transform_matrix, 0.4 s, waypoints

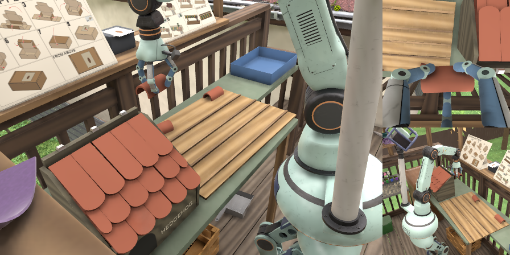R 462 31 330, 0 0 -100, 70 71 0, 56, tips 0 -33 145, 27 9 144, -38 25 147. Base. Camera 21 723 728, 35 -74 -57, -91 -40 -4
matrix: -0.712 0.702 0.002 0.462 0.702 0.712 0.002 0.031 0.000 0.003 -1.000 0.330; gripper: 0.056; thumb: 0.000 -0.033 0.145; index: 0.027 0.009 0.144; middle: -0.038 0.025 0.147
base: 0.000 0.000 0.000

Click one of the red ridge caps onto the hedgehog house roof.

matrix: -0.711 0.703 0.001 0.482 0.703 0.711 0.010 0.127 0.006 0.008 -1.000 0.341; gripper: 0.041; thumb: 0.000 -0.022 0.142; index: 0.012 0.009 0.139; middle: -0.014 0.007 0.139
base: -0.001 0.000 0.000
